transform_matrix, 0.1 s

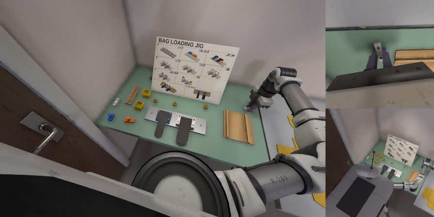R 759 -341 834, -1 1 -100, -98 -19 1, 15. Base. Camera 241 20 1375, 57 16 -81, 27 -96 0
matrix: 0.188 -0.982 -0.007 0.759 -0.982 -0.188 0.007 -0.341 -0.008 0.005 -1.000 0.834; gripper: 0.015
base: 0.000 0.000 0.000

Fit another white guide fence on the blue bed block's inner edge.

matrix: 0.187 -0.982 -0.007 0.759 -0.982 -0.187 0.007 -0.341 -0.008 0.005 -1.000 0.837; gripper: 0.000
